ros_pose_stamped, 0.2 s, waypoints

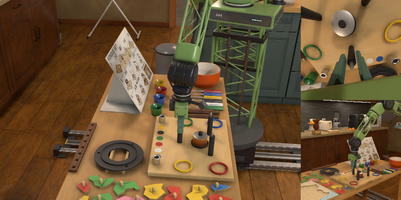R 1023 67 78, 0 0 -100, 94 35 0, 28. Base. Camera 2158 504 885, -78 -39 -49, -45 89 0
pose: {position: {x: 1.0228, y: 0.0667, z: 0.0779}, orientation: {x: 0.570, y: 0.822, z: -0.001, w: 0.000}}
gripper: {position: 0.0276}
base: {forward: 0.0000, left: 0.0000, turn_left: 0.000}

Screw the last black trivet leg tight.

pose: {position: {x: 1.0230, y: 0.0667, z: 0.0780}, orientation: {x: 0.462, y: 0.887, z: -0.001, w: 0.001}}
base: {forward: 0.0000, left: -0.0001, turn_left: 0.000}
